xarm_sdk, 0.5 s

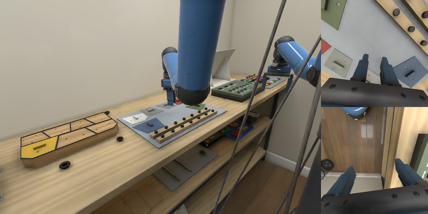R 456 -353 88, 0 0 -100, 74 67 0, 94. L 482 205 77, 0 1 -100, -86 52 0, 30. Base. Camera -266 372 364, 92 -13 -38, -17 -98 -6
right.set_servo_cartesian([456.2, -352.9, 88.5, 180.0, -0.1, 132.1])
right.set_gripper_position(850)
left.set_servo_cartesian([482.1, 204.6, 77.2, 179.7, 0.2, -121.1])
left.set_gripper_position(274)
base.move(0.0, 0.0, 0.0)

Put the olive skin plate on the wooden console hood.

right.set_servo_cartesian([456.2, -352.8, 88.4, 179.9, -0.1, 132.2])
left.set_servo_cartesian([533.6, 73.8, 69.8, 180.1, -0.2, -135.7])
